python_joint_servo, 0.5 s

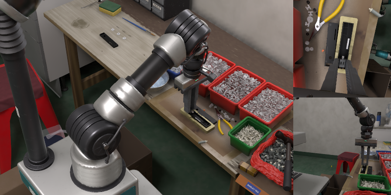R joints 4 56 31 93 -39 42 -44, 532 165 37, 0 0 -100, -100 0 0, 18. Torso joints 148. Camera -411 -783 1304, 45 58 -67, 78 -62 -1
arm.servo_j([0.066, 0.985, 0.537, 1.621, -0.689, 0.732, -0.773])
arm.gripper.move(0.018)
torso.move(0.148)

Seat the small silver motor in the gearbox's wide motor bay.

arm.servo_j([0.061, 0.990, 0.533, 1.620, -0.692, 0.727, -0.768])
arm.gripper.move(0.014)
